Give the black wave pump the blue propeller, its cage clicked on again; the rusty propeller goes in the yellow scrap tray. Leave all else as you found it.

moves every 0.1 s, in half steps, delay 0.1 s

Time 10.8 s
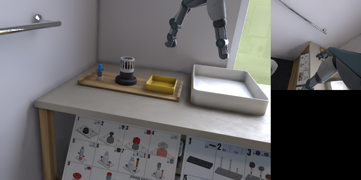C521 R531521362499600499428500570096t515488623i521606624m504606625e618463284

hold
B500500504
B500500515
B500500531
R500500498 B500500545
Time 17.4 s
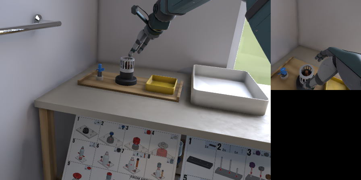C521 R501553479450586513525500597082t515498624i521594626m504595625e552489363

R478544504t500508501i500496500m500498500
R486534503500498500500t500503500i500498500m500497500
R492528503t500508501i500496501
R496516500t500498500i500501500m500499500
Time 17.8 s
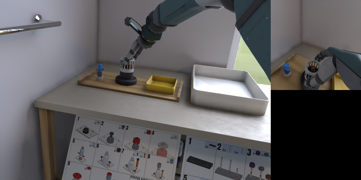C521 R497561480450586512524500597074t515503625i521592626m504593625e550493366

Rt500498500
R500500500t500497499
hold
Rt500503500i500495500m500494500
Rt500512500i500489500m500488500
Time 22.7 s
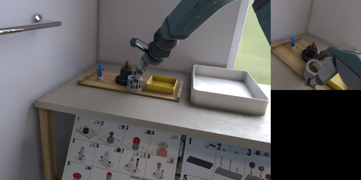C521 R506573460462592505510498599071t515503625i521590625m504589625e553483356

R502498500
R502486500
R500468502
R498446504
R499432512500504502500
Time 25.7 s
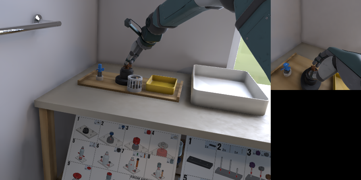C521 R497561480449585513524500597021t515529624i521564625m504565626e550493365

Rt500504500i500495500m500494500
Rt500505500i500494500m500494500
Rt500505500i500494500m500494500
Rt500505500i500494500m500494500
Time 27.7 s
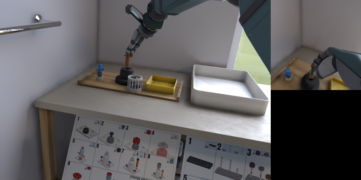C521 R497550480450585513524500597007t515534624i521557625m504556625e551490363

hold
R520502495500502500500i499494498
R541504489500504500500
R565504481500508500500
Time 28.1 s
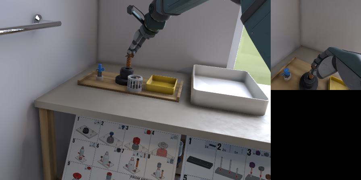C521 R502550479450585514526500597007t515534624i521557625m504556625e553488362

R583506476498510498500t501509497
R594508473498512498500
R598512473498512498500
R594522473498512498500
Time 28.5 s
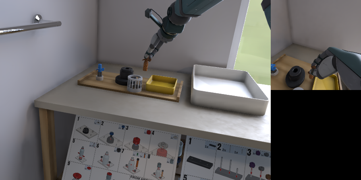C521 R521552473452586517534500594007t515535624i521557625m504556625e560480355

R583534478498510498500
R551550488500506498500
R520558497
R504548500
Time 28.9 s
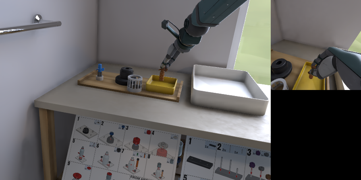C521 R533562470454587520539500592007t515535624i521558625m504556625e563479354

R502530500498500500500
R502512500
R500502500500500500500
hold
R500502500
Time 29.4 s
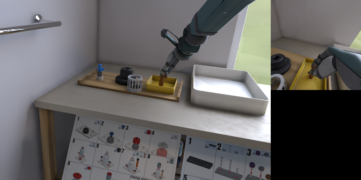C521 R533566470454587519539500592007t515535624i521558625m504556625e563480356

Rt500506498i500495498m500498499
Rt500502500i500498500m500499500
Rt500499500i500501500m500501500
Rt500497500i500504500m500504500
Rt500495500i500505500m500506500
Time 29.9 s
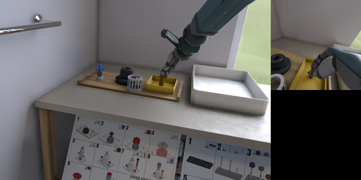C521 R533566470454587519539500592009t515533625i521558626m504556625e563480356

Rt500489500i500512500m500514500
Rt500492500i500509500m500511500
Rt500495500
Rt500499500
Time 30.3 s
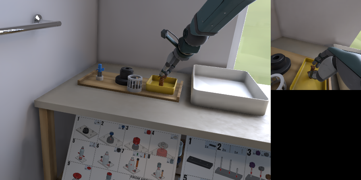C521 R533567470454587519539500592030t515524624i521569626m504569625e563480356

hold
R500496500
R500480500
R494464500
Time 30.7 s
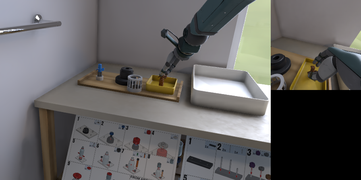C521 R533565470454587519539500592031t515524624i521570626m504570625e563480355

R470456506500496500500
R441460512500492500500
R417476518500488502500
R401488521502486502500
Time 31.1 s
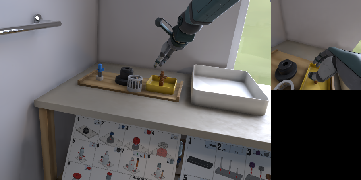C521 R522557472452586516534501594031t515524624i521570626m504570625e560481356

R397494521502486502500
R397494519502488502500
R397494519500488504500
R397496519500488504500
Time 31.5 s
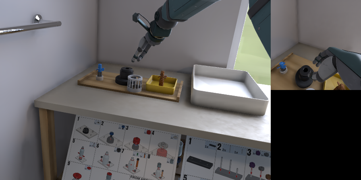C521 R499555477450586512524500597031t515524624i521570626m504570625e551489362

R401496519502488502500
R409496517502490502500
R429496513500494502500
R453498509500496502500
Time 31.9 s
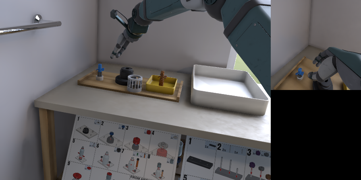C521 R480555481448585508517501599031t515524624i521570626m504570625e543499368

R476498504
R492498501
hold
hold
R490514501500498500500t500502500i500499500
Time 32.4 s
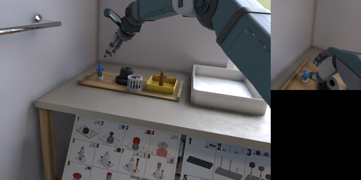C521 R477554481448585508516500599031t515524624i521570626m504570625e541502369

R478528502t500506499i500496499m501498499
R470542504500496500500t500501500i500499500m501500500
R470546504502496500500t500504499i500497499m500498499
R476544502t500506499i500496500m500498500
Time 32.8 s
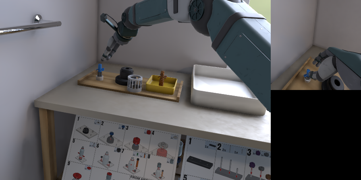C521 R472561482448585507514500599026t515527624i521567625m504569625e538508372

R486534501t500501500i500499500m499500500
R496518500t500504499i500498499m500499500
R500506500500500500500t500496501i500503501m500500501
Ri500502501
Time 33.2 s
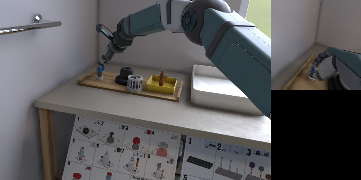C521 R469567482447585507513500599021t515531623i521565624m504568625e537510372

hold
Rt500504500i500494500m500495500
Rt500505500m500494500
Rt500505500i500493500m500494500
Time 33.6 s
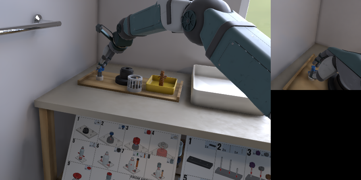C521 R469567482447585507513500599021t515529624i521564626m504566626e537510372

Rt500504500i500494500m500494500
Rt500504500i500494500m500494500
Rt500504500i500493499m500494499
Rt500499500i500498499m500494499
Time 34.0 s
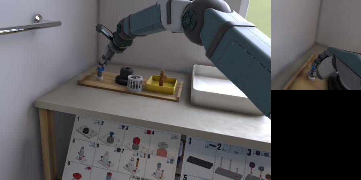C521 R469567482447585507513500599010t515533625i521558626m504558626e537510372

Rm500494500
hold
Rt500507498i500496499m500501499
Rt500511498i500494499m500501499
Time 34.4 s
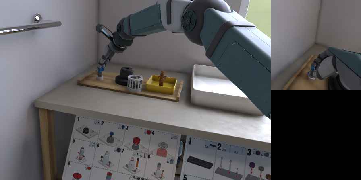C521 R469567482447585507513500599009t515531625i521557625m504553626e537510372

Rt500509498i500496499
Ri499495498m500499499
Ri499494498
R500496500
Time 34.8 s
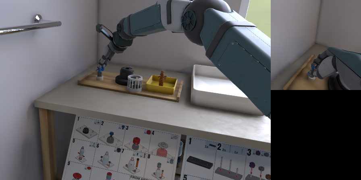C521 R469567482447585507513500599008t515534625i521557626m504555625e537510372

R500480500
R502460500
R512438499
R526428496500504500500
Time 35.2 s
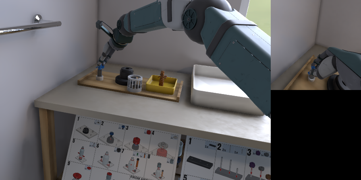C521 R470561482448585507513500599008t515534625i521557626m504555625e538507371

R558444494500508500500
R586468492500510500500
R594484491500512500500
R588492494500512500500
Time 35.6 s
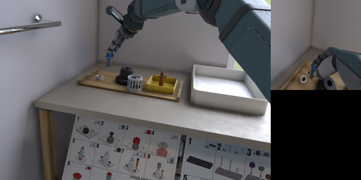C521 R484551481448585510519500598007t515534624i521557626m504555625e546495366

R570496495500508500500t502508498i499493498
R548496497500506498500
R524498498i499492497m501498499
R508500499
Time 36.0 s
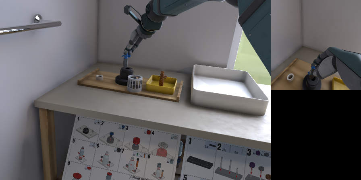C521 R497550480448585514525499597007t515534625i521557626m504555625e551490363

hold
hold
hold
R500504502
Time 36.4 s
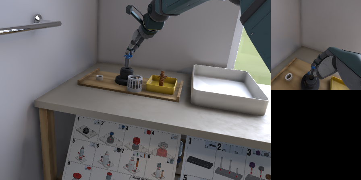C521 R498550480449585513525500597007t515533625i521556626m505555625e551490363

R502510502
R502512502
R500510502
R500510502
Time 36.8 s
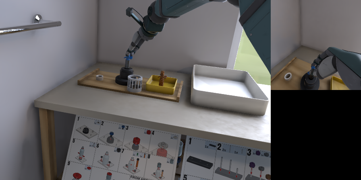C521 R498552480449585514525500597007t515533625i521556626m505555625e551490364

R500510500
R500510500498500500500
R500510500
R500512500
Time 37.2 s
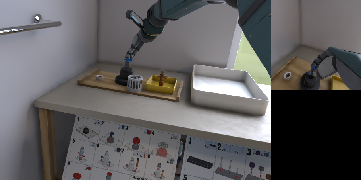C521 R498555480449585513525500597007t515533625i521556626m505555625e551491364

R500512500
R500510500498500498500
R500510500t501509497m500499500
R498512500
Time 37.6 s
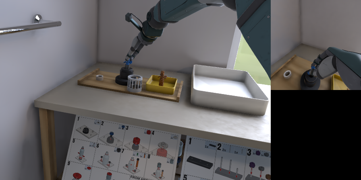C521 R498557480449585512525501597007t515533625i521556626m505555625e550492365

R498512500
R500510500
R500510500
R500510500
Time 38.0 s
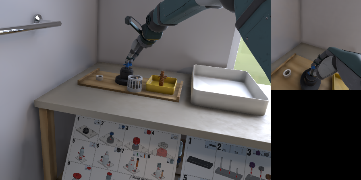C521 R498560480449585512525501597007t515533624i521556626m505555625e550493366

R500510500
hold
hold
Rt501506499i500495499
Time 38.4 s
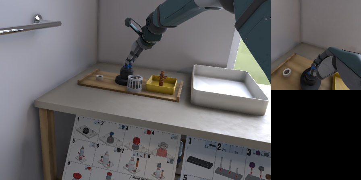C521 R498561480449585512525501597007t515533624i521556626m505555625e550493366

Rt500501500i500499500m500499500
Rt500498500i500501500m500502500
Rt500497500i500504500m500504500
Rt500494499i500509499m500510500
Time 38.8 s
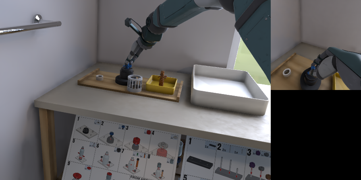C521 R498561480449585512525501597011t515531625i521558626m505556625e550493366

Rt500482499i500519499m500520500
Rt500472500i500528500m500525501
Rt500478500i500524500m500520501
Rm500516500
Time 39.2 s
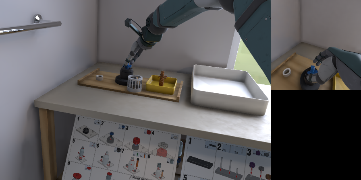C521 R498561480449585512525501597060t515508625i521584626m504581626e550493366

hold
Rt500499500
hold
R500496500
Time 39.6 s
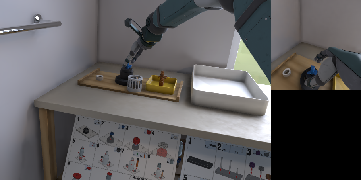C521 R498561480449585512525501597070t515504624i521589625m504589625e550493366

R500480500
R506466494
R518464475
R535472455500500498500
